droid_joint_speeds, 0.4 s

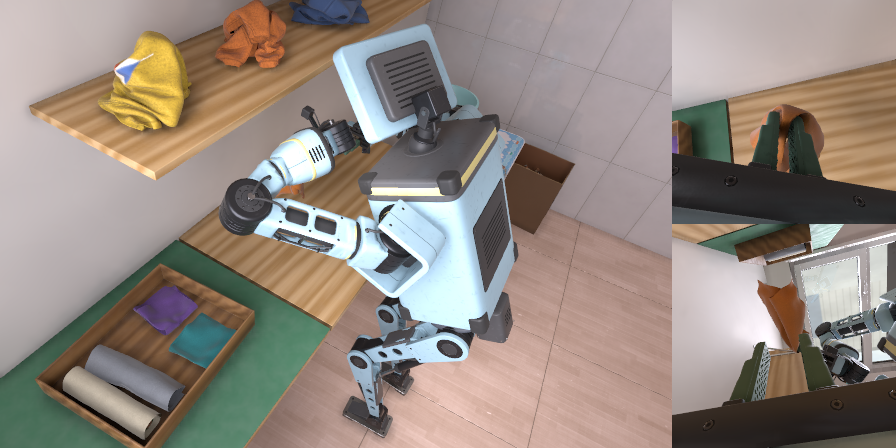R joints 58 72 -43 115 -23 47 -90, 431 -196 253, 10 99 -8, -99 10 -1, 32. L joints 137 36 -80 137 67 -93 72, 447 89 387, 75 -16 -64, -37 -90 -22, 11. Torso joints 399. Base. Camera -134 970 1149, 31 -65 -69, -85 -51 10

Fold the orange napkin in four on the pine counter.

[0.00, 0.00, 0.00, 0.00, 0.00, 0.00, 0.00, 0.71, 0.00, 0.00, 0.00, 0.00, 0.00, 0.00, 0.00, 0.94, 0.000, 0.000, 0.000, 0.000]
